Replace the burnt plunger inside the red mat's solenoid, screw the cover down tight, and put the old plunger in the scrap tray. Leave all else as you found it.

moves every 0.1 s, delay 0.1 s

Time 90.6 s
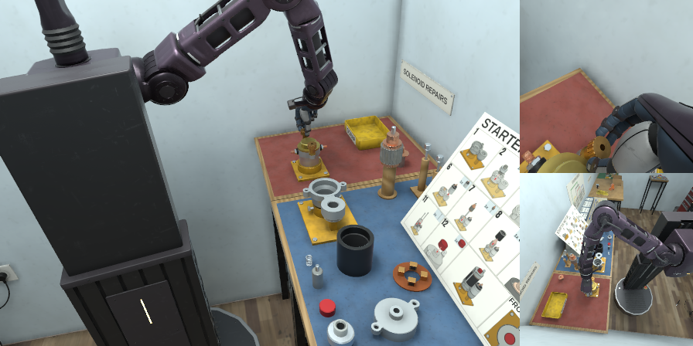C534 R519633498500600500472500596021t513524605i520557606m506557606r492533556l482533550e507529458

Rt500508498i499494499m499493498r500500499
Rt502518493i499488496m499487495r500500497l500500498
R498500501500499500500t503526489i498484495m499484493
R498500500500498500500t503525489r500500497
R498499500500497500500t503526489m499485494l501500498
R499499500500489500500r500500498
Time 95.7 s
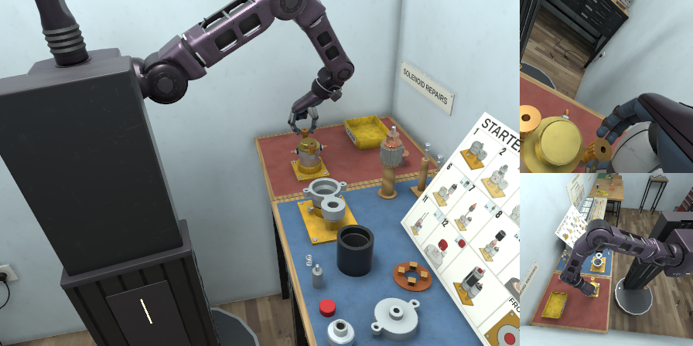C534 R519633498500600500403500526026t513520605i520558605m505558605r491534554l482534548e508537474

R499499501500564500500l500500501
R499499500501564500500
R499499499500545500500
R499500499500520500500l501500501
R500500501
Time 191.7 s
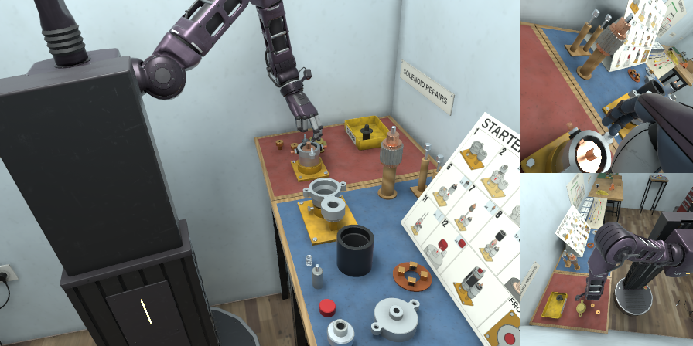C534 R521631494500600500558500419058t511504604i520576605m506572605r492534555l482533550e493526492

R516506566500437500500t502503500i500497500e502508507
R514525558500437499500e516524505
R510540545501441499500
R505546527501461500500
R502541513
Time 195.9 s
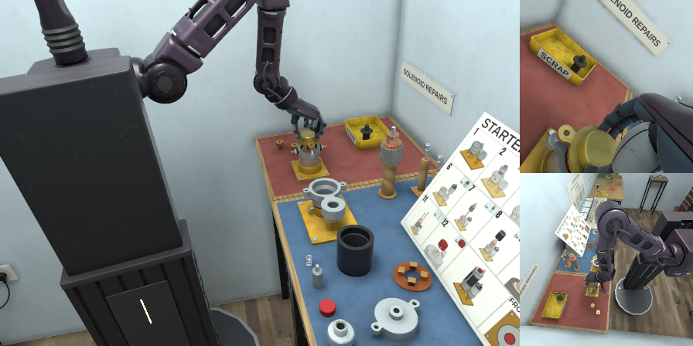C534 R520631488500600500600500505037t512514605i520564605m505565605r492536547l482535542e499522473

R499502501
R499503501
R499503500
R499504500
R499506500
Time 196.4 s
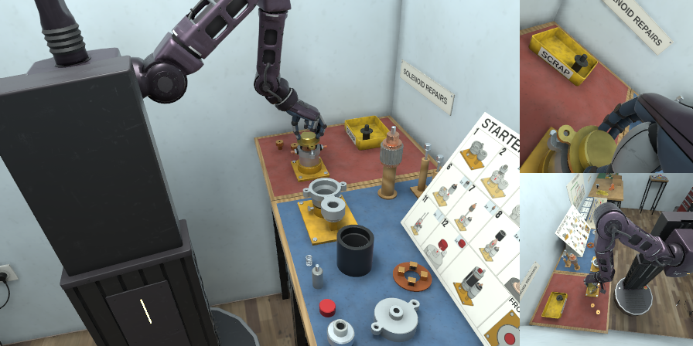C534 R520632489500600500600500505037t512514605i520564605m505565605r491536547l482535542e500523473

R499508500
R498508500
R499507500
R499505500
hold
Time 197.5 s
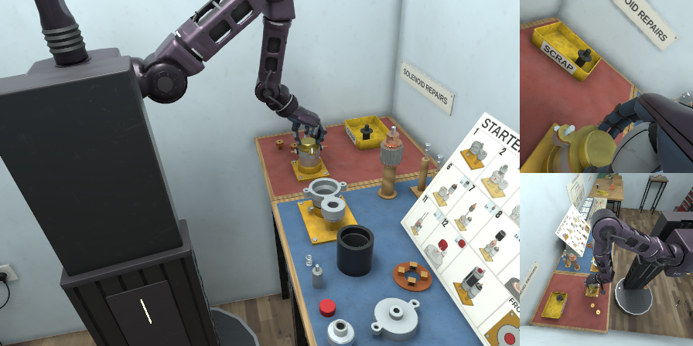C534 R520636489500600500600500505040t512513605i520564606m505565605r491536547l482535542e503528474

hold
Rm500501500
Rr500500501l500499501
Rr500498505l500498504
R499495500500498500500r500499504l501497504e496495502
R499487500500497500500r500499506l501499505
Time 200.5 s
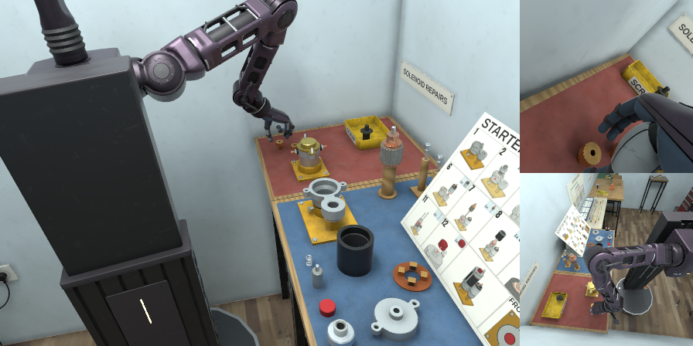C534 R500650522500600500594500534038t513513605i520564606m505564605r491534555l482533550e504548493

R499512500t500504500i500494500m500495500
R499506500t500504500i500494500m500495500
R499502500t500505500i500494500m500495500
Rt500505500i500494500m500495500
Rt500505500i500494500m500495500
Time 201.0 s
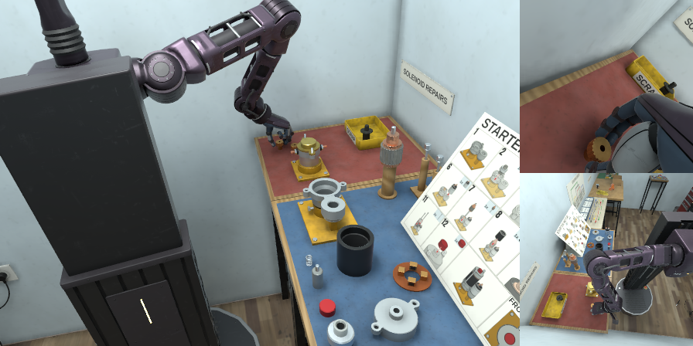C534 R500654522500600500594500534024t513520605i520555606m505556605r491534555l482533550e505554493

Rt500505500i500498500m500495500
Rt500500499i500499499m500494500
Rt500507498i499494498m500497498
Rt501516496i498490497m500494497r500500498l501500498
Rt502520494i498490497m500494496
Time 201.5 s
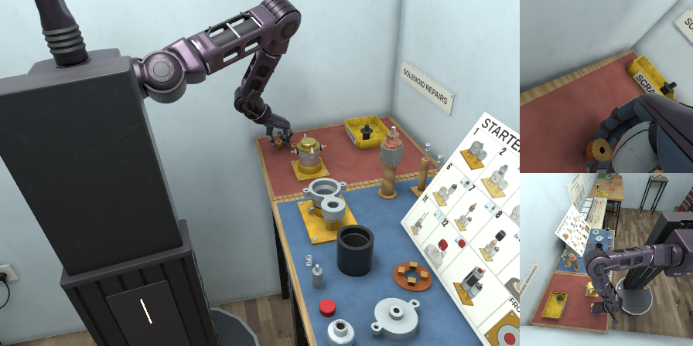C534 R500655522500600500594500534019t513521604i520552605m505552605r491534555l482533550e505554493

Rr500500497
R498498500t502518495i499490497m500493497l501500498
R498489500i499489497r500500498
R499477500r500500498l500500498
R499464500500502500500
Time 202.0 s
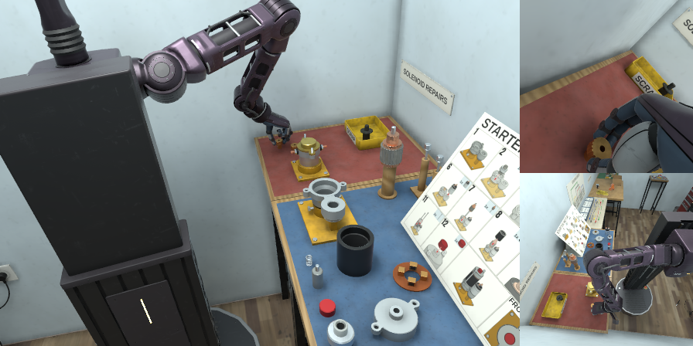C534 R500652522500600500594500534017t513523604i521552606m506552605r492534552l483533547e505552493

R499455498500505500500m499492496r500500498l500500498
R503447491500508500500t502520493i497488496m499491496r500500498
R509445481499511500500t503523492i497487495m499490495r500500498l500501498e475440480
R518455465499512499500t503524491m500490495r500501498e480448472
R524472452500512499500i497486495e490465467
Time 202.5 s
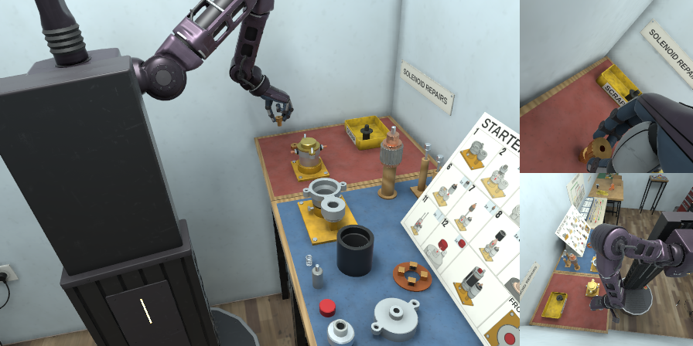C534 R502629518500600500597500522016t513523604i521552606m505552605r492534549l482533544e496528489

R529487442500512500500m500490496r500501499l500501499e500480464
R530496440500512500500r500501499e505489467
R530501439499513500500
R527504443499512500500
R522509454499510499500
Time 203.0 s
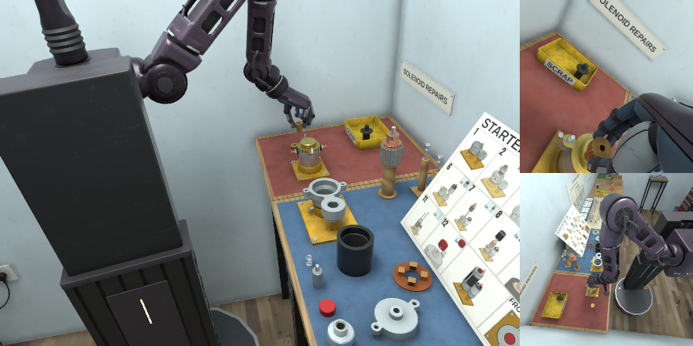C534 R516624489499600501600501501016t513523604i521552606m505552605r492535547l482535543e495517472

R516513468499507499500
R508510484
hold
R499500500
hold
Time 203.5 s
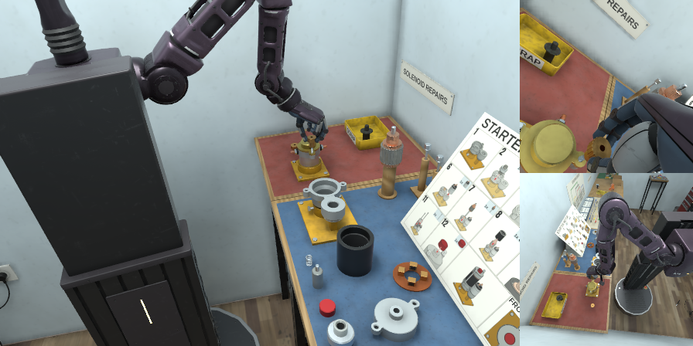C534 R522628478500600500600500493016t513523604i521552606m505552605r492535547l482535543e500520465

hold
hold
hold
R499499501500501500500
hold
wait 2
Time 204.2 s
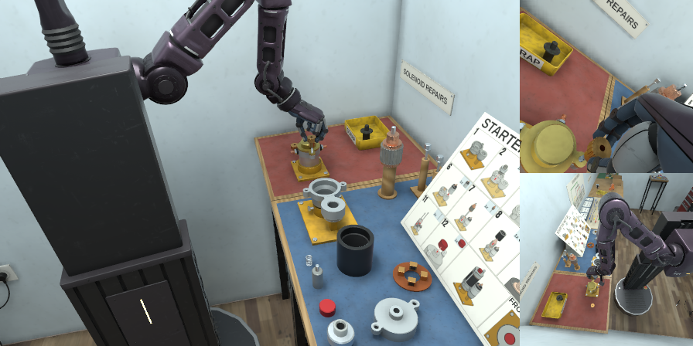C534 R522628478500600500600500492016t513523604i521552606m505552605r492535547l482535543e500520465

R499501500
R499503501
R499506501
R499507501
R499508499t504523492i496485494m499489495r500501499
R498507499
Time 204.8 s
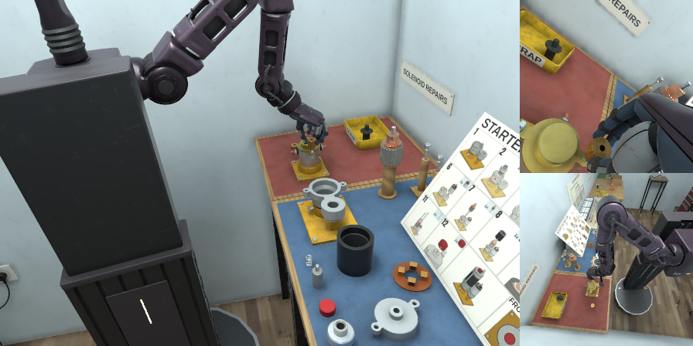C534 R522631478500600500600500492016t513523604i521552606m505552605r492535547l482535543e501522466

R498504499500502500500
R498502499500508500500
R499500500500528500500
R499500500500549500500
R499500500500563500500
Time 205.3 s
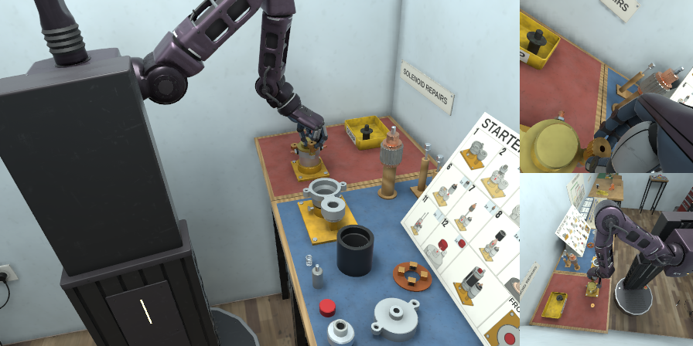C534 R522632478500600500595500469016t514523604i520552606m504551605r492536547l482535543e503524468

R499500500500566500500t501524491m500491496
R499500501500566500500
R499500501500566500500
R498500500500566501500
R498500500500566501500
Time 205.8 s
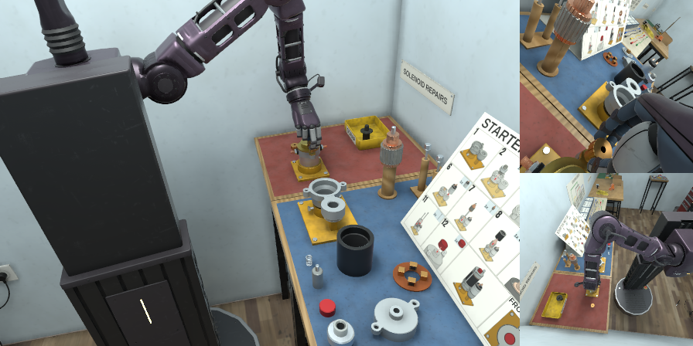C534 R522632478500600500515500401016t512523604i520552606m505552605r492536547l482535543e505529473

R498500501500566500500
R498500501500565500500
R499500501500565500500
R499500501501566500500
R499500501501564500500
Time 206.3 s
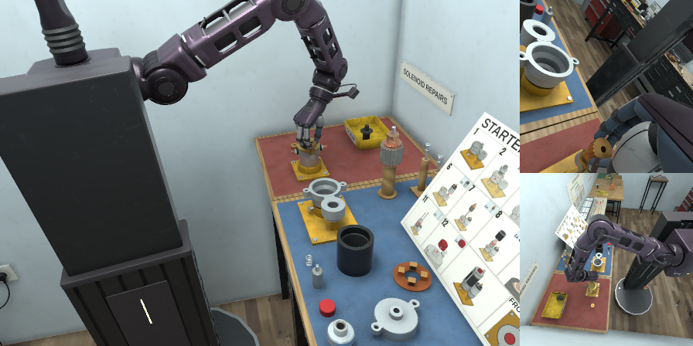C534 R522632478500600500417499444016t512523604i520552606m505552605r492536547l482535543e509536468

R499500501500565500500e503500476
R499500501500565500500
R499500501500565500500
R499500501500564500500
R500500501500564500500
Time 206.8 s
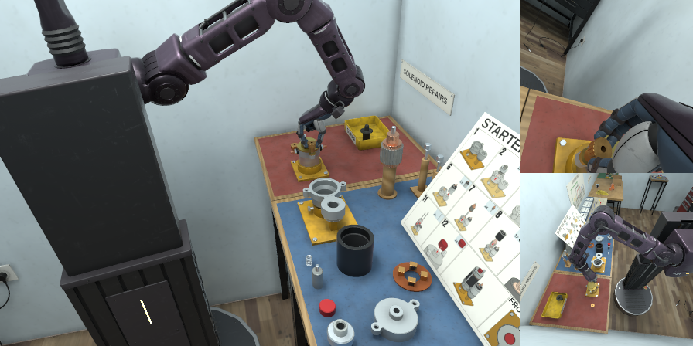C534 R522633478500600500414500550016t512523604i520552606m505552605r492536547l482535543e510534457

R500500501501565499500
R500500500500562499500
R499500499500540500500
hold
hold
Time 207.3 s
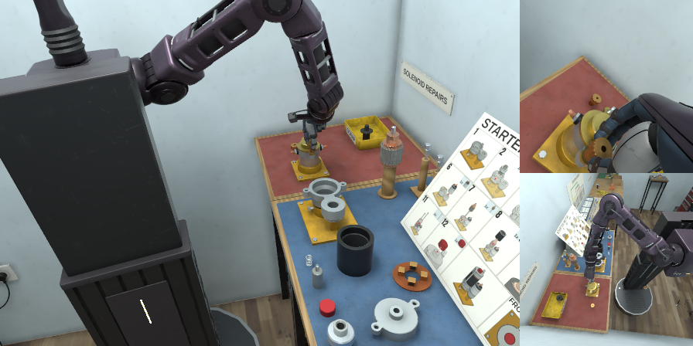C534 R522633478499600501487499599016t512523604i520552606m505553605r492536547l482535543e506529438

hold
R499500500500497499500t503517495i498488496m500491497
R499500500500491499500t501506499i499496499m500497499
R500500501500471499500t500499500i500501500m500501500
R499500501500449499500t500497500i500503500m500503500
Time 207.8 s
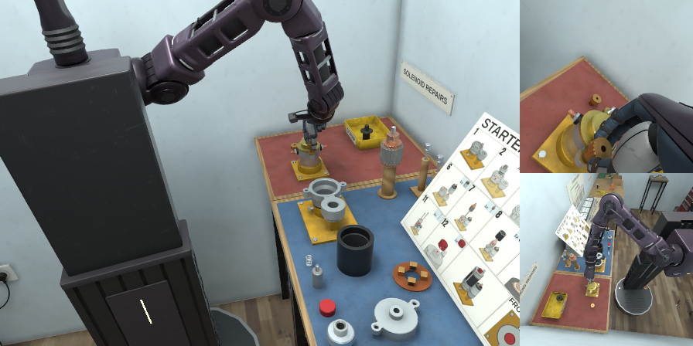C534 R522633478500600501481499598018t513523604i520553606m504553606r492536547l482535543e506529438

R498500501499436500500t499495500i500504500m500505500
R498500500499433500500
R498500500499434500500t499499500i500503500
R498500500499435500500t500501500i500502499r500499501l501498502
R498500500499434500500i500501499m501500500r500498505l500499504
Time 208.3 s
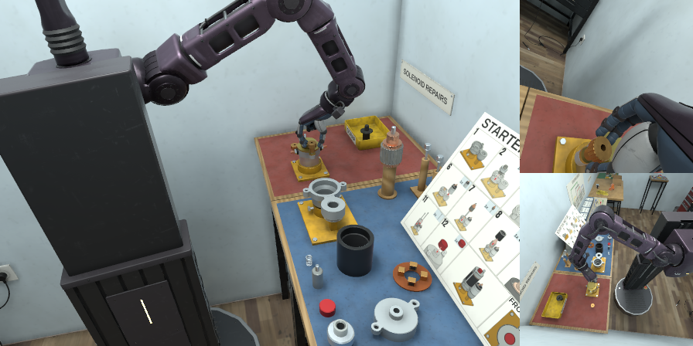C534 R522633478500600501405500531027t512518604i520559606m504558606r492536547l482535543e510534457

R499500500500434500500t501501500i500500499r500499504
R499499500500434500500r500499503l500500502
R499499500500436500500t500501500r500499504l500500503e497499515
R498499499499435499500t500501500r500499504
R499500500500436499500
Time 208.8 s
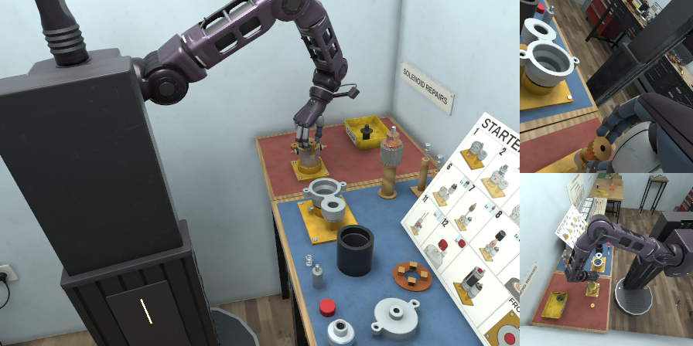C534 R522632478499600500431500427026t513520604i520559605m505558606r492534553l482533548e509536468

R500499500500436499500l501500502
R500499500500435500500
R500499500500434499500
R500499500500434499500e488484506
R500499500500434499500
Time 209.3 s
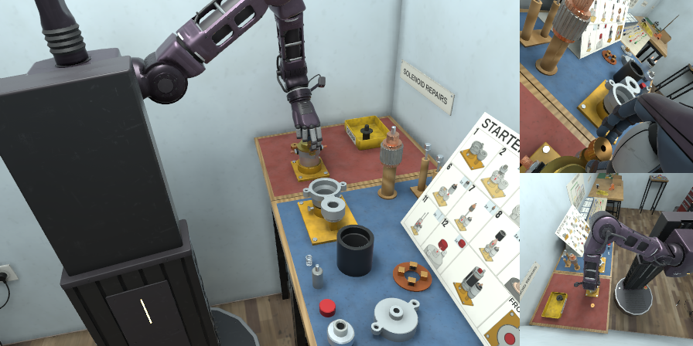C534 R522633478500600500535500406026t513520604i520559605m505558606r492534555l482533550e504529473

R500499500500435500500
R499499500500435500500
R498499501500438500500
R498499501501460499500
R499500501501483499500
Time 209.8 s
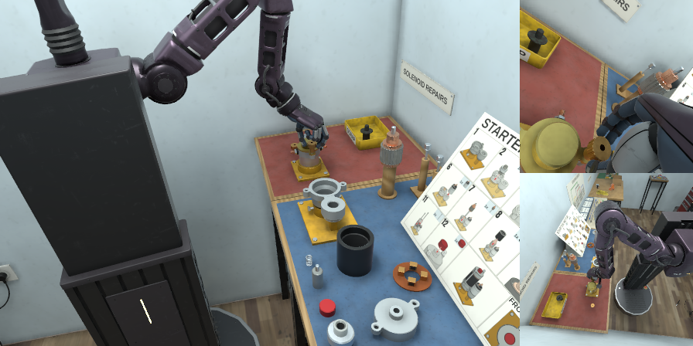C534 R522632478499600499599500486026t513520604i520559605m505558606r492534555l482533550e501523470

hold
hold
R499499501
Rt500505500i500496500m500494499
R499499500500501500500
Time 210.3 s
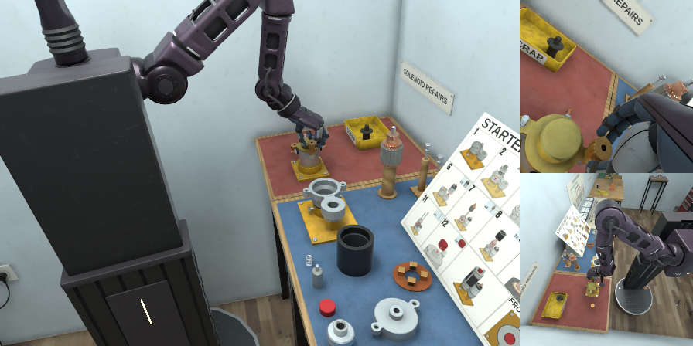C534 R522632478500600500600500493025t513520604i520559605m505558606r492534555l482533550e502524468

R500499500500502500500t500505500i500496500m500497500
R499500501500503500500t500499500i500496500m500501500
R499500500500516500500t500506499i500499500m500497499
R500500500500539500500t501515496i499496499m499492497r500501498l500500498
R500500500500557500500t503523492i498491497m499488495r500500497
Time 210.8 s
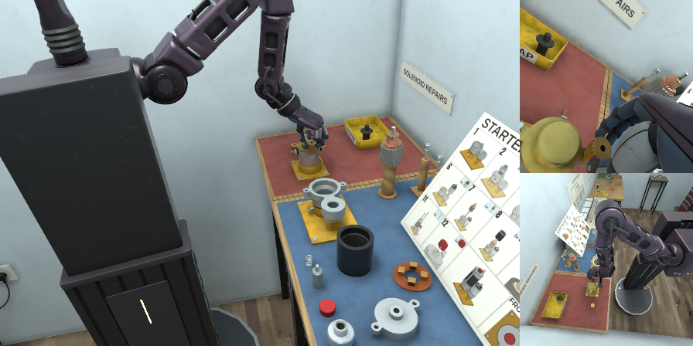C534 R522632478500600500598500478020t512523605i520555605m506555605r492534555l482533550e502524469

R499499501500565500500t504525491i498490497l500500498e501509515
R499499500500566500500t504525490i499489496m500490496r500500498l500500498
R499500500500567500500r500500498
R500500500500566500500m500489496r500500498l501500498
R499499500500566500500t505524491i498490497r500500498
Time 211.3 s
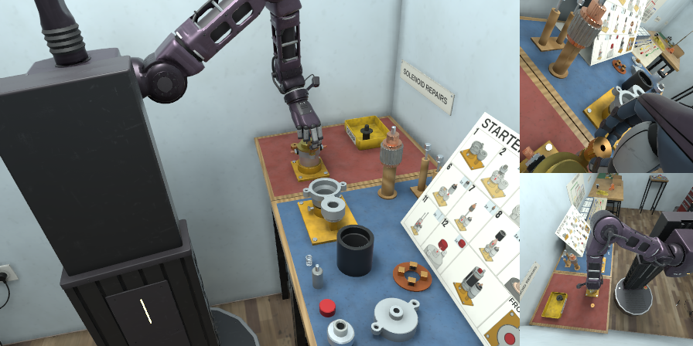C534 R522632478501600500526500403016t511525604i521553605m505553605r492534551l482533547e503528475

R499499499500566501500
R499500499500566501500t506524491r500500498l500500498
R499500499500565500500
R499499499500566499500
R499499499500566500500
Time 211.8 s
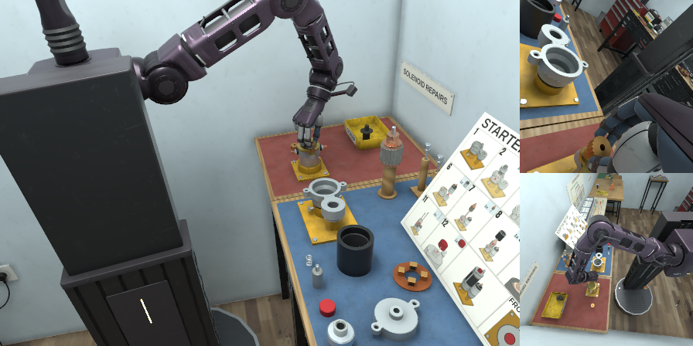C534 R522632478500600500424500435017t513524604i521554605m505553605r492533549l482533544e509535470

R499500499500565500500i498489496r499501499l500501499
R499500499500566500500
R498499499500566500500e500493471
R498499499500566500500
R498499500500565500500r500501499l500501499
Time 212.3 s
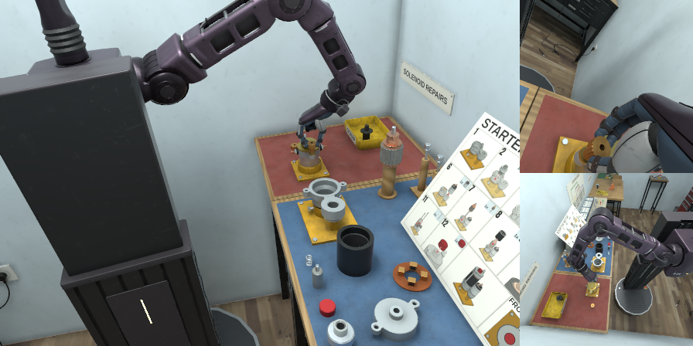C534 R522633478500600500408500540016t513524604i521554605m505553605r491534548l482534543e510535460

R498499500500565500500
R498499500500566500500
R498499499500553500500
R498499499500529500500
hold
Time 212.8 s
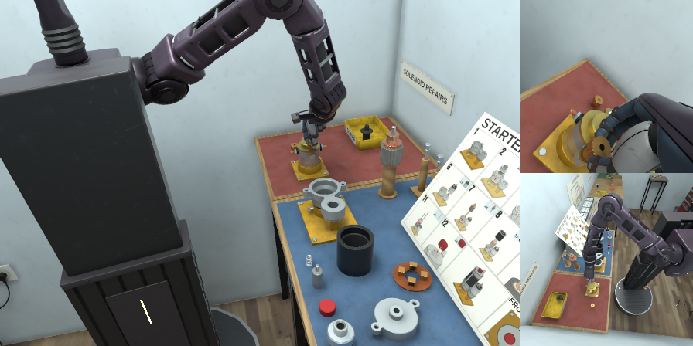C534 R522633478500600501484499599016t513524604i521554605m505553605r492535547l482535543e506529441

hold
hold
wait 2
R497499500
R496499500
hold
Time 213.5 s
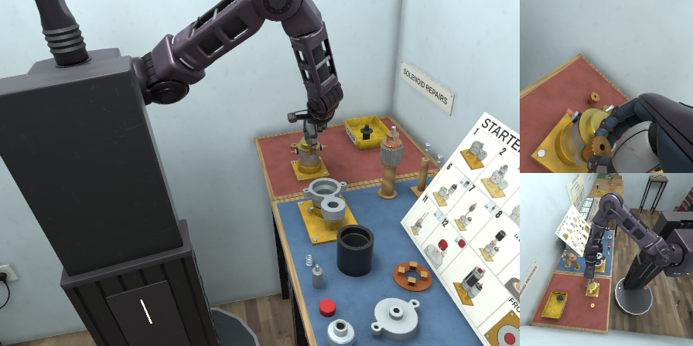C534 R522633478500600501487499599016t513525604i521554605m505553605r492535547l482535543e505529438

hold
R497499500499497500500t503518494i498491497m500492496r500501500
R497499500499491500500t501506498i499497499m500497499
R497499501500472500500t500499500i500501500m500501500r500499500
R497499501500451500500t500497500i500503500m500503500r500499500
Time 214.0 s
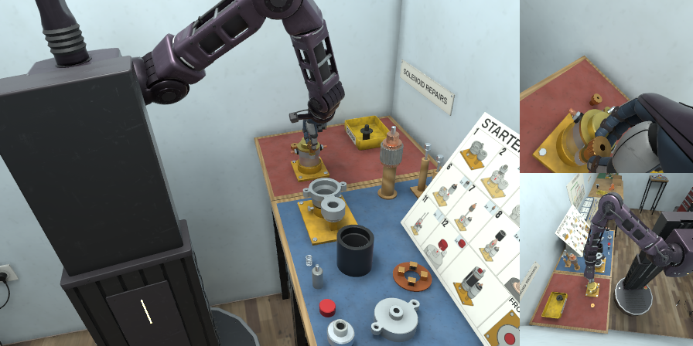C534 R522632478500600500479500598018t513524604i520555605m505554605r492536547l482535543e506528440

R497500501499437500500t500497500i500504500m500504500
R498500501499434500500i500502500
R498500500499434500500t500499500
R499500500500435500500i500499500
R499500500500434500500
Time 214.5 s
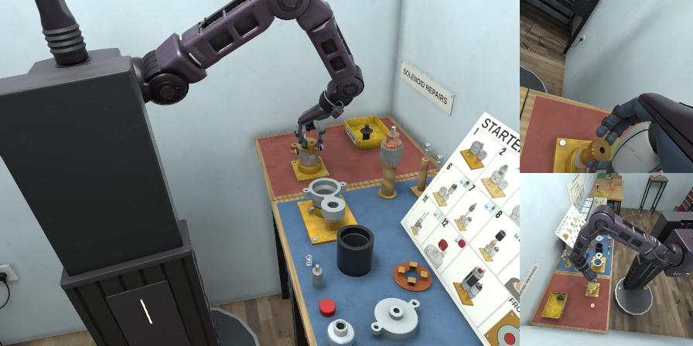C534 R521632478500600500405500530026t513520605i520558605m505558606r492535547l482535543e510533458

R499500500499436500500
R498500500499436500500
R499500500500436500500
R499500499500434500500
R499499499500434499500e492490511
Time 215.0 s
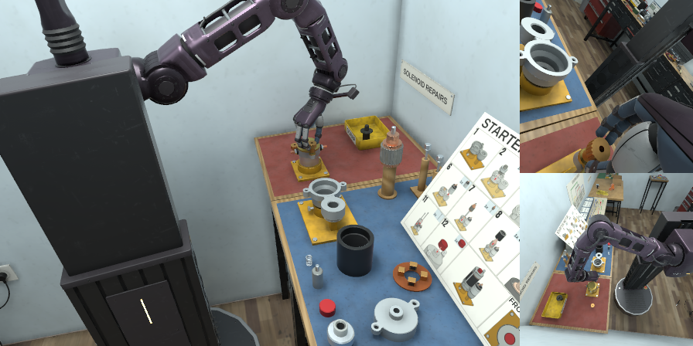C534 R521633478499600500431500428026t513519605i520557605m505558606r492535547l482535543e509535469

R499499500500435499500r500500501l500499502
R500499501500436499500
R500499500500435499500r500501504l500499503
R500499500500434499500i500501500r500499504l500499503
R500499500500435500500l500500503e488485505
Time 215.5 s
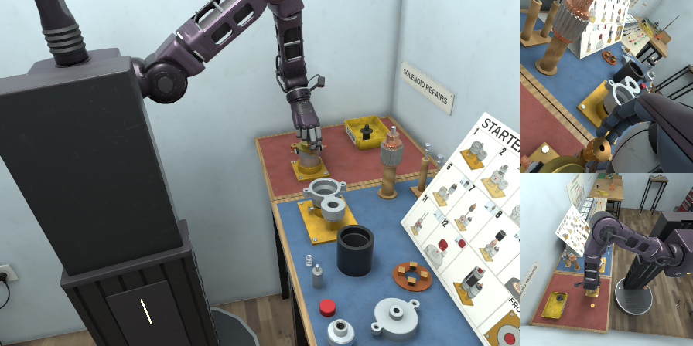C534 R522632478500600500535500406026t513520605i520557605m505558606r492535549l482534545e503529475

R500499501500435500500r500498503
R499499501500436500500
R498500501500439500500r500500502l500500501
R498500501501459499500r500501503l501499502
R499500501501481499500l501499502
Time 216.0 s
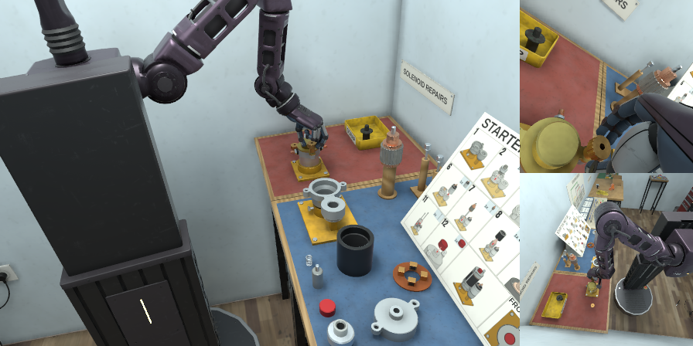C534 R521632478499600499599500485026t513520605i520558605m505558606r492533554l481534548e501523473

hold
hold
R499499501500500500500
hold
hold
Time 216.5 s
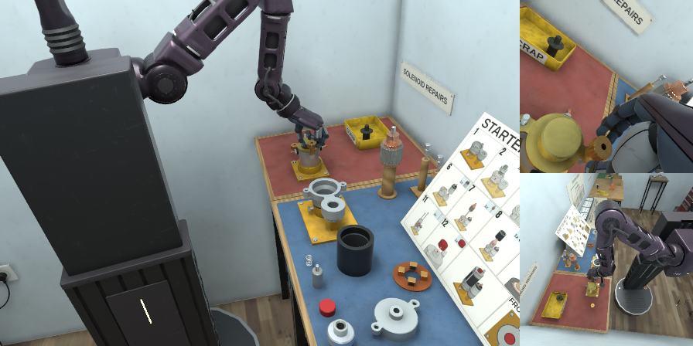C534 R521632478500600500600500493026t513520605i520558605m505558606r492534556l482533550e501523470

Rt500505500i500496500m500494500
R499500500500501500500
R499500500500503500500t499505500i500496500m500499499
R499500500500508500500t499501500i499500500m500498499
R499500500500526500500t500509497i499496499m500493497r500500499
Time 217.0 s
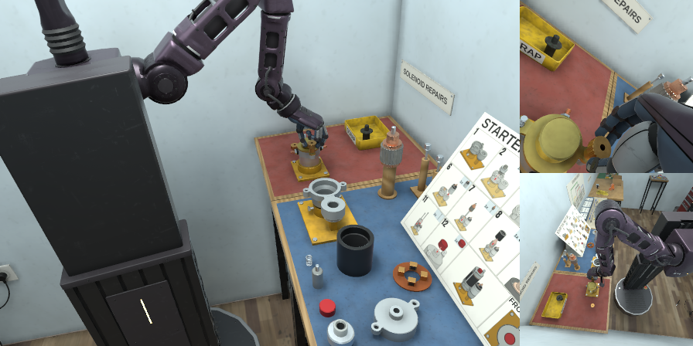C534 R522632478500600500600500490020t513523605i521556605m505556606r492534556l482533550e501523470

R499500500500547500500t502517494i498492497m500489496r500500497l500500498
R499499501500561499500t502518494i499491498
R499499501500565500500t503520493i499491497
R499499500500566500500t503522492i499490497m499490496r500500498l501500498e509513500
R499499499500565500500t504523492r500500498
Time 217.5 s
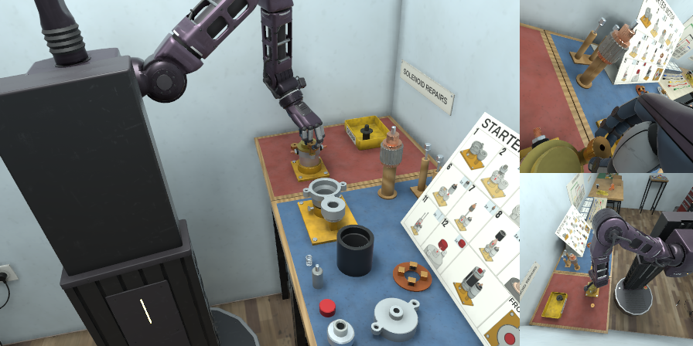C534 R522632478500600500558500418017t512524604i520554605m505553605r492534553l482533548e500525478

R499499499500566500500r500500498l500500498
R499499499500566500500t505523491r500500498l500500498
R498499499500566501500
R498499499500566501500r500500498l500501498
R498500499500567500500
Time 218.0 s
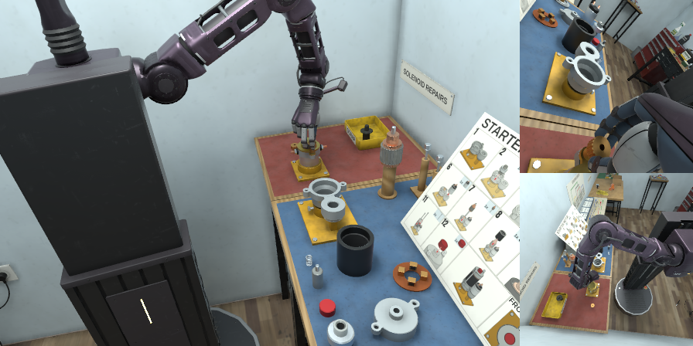C534 R522633478500600500453500412016t513525604i521554605m505553605r492534550l482533545e506533473

R498499498500566500500
R498499498500565500500r500501499l500501499
R498499498500565500500
R497499499500566500500
R497499499500567500500
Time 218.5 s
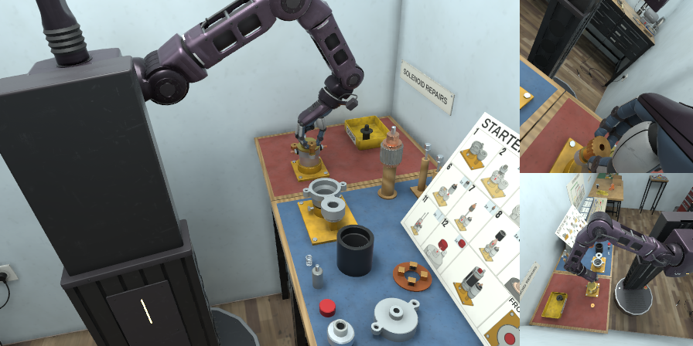C534 R522633478500600500400500504016t513524604i521554605m504553605r492534548l482535543e510536465

R497499499500566500500r499501499
R497499499500566500500
R497499499500565500500
R497499499500562500500
R497499499500543501500
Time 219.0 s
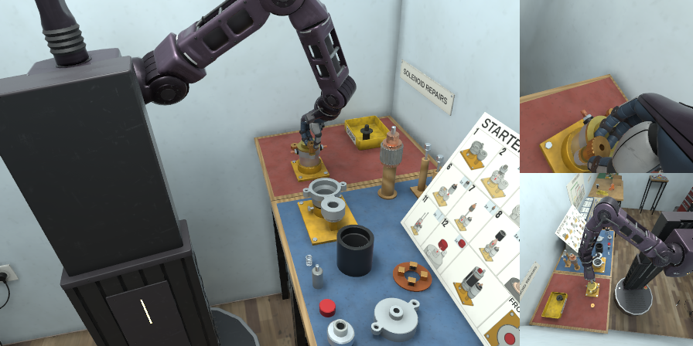C534 R522633478501600500460500592016t513524604i521554605m504553605r491535547l482535543e508530450

R496499499500521501500
Ri497489496m500491496r500501500
hold
hold
R497499500500497500500t503513496i499494498m500495498
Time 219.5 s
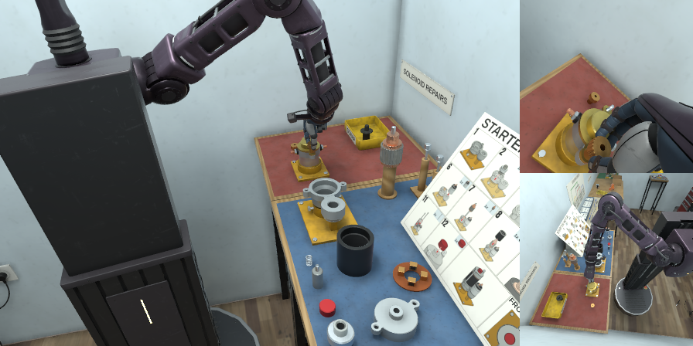C534 R522633478500600500487500599016t512525604i519555605m504553605r491536547l482535543e505528441

R497499501500491500500t500501500i501499500m500499500
R497499501500471500500t500498500i501502500m500502500
R497500502500450500500t500497500i500503500m500503500
R497500501499437500500i500503500
R498501500499435500500i500501500
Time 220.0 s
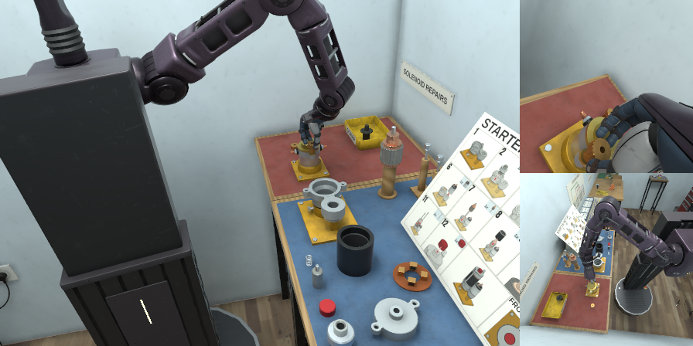C534 R521632478500600501444499583023t513521604i520557605m504556605r491536547l482535543e507529449

R499500499499435500500i500499500m500501500
R498500500500435500500
R498500500500435500500
R498500500500434500500
R499499500500434499500
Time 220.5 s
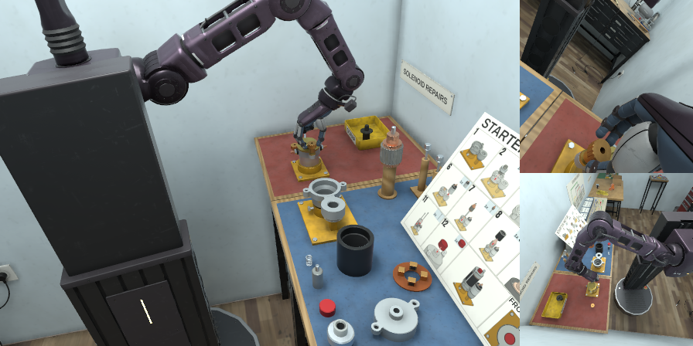C534 R521633478499600500401499486025t513520604i520557605m504557605r491536547l482535543e510535465

R499499500500435499500t499501499
R499499501500436499500
R499500500500435500500e492491512
R499500500500434500500
R499499500500434499500
